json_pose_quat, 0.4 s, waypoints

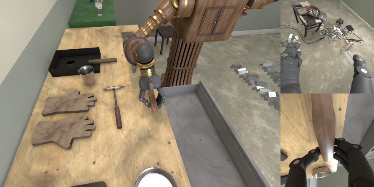R 580 -466 221, 37 14 -92, 1 99 16, 22, tips 0 -21 144, 23 14 146, 0 19 146, -23 21 146. L 454 627 584, 54 56 -63, 79 -60 15, 126, tips 0 76 145, 23 -74 147, 0 -74 147, -23 -74 147. Camera 958 -594 745, -65 11 -76, 16 99 1
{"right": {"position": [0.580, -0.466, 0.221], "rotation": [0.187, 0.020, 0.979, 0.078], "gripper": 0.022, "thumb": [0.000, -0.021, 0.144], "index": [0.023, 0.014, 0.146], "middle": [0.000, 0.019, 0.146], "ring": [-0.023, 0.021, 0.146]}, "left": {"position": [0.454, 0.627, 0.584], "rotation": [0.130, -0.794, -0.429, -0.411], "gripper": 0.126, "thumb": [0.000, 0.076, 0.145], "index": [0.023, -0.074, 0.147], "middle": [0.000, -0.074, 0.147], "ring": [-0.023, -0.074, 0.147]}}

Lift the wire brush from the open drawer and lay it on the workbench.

{"right": {"position": [0.578, -0.468, 0.221], "rotation": [0.187, 0.021, 0.979, 0.077], "gripper": 0.007, "thumb": [0.000, -0.001, 0.136], "index": [0.023, 0.004, 0.142], "middle": [0.000, 0.008, 0.143], "ring": [-0.023, 0.011, 0.143]}, "left": {"position": [0.454, 0.626, 0.584], "rotation": [0.128, -0.795, -0.428, -0.411]}}
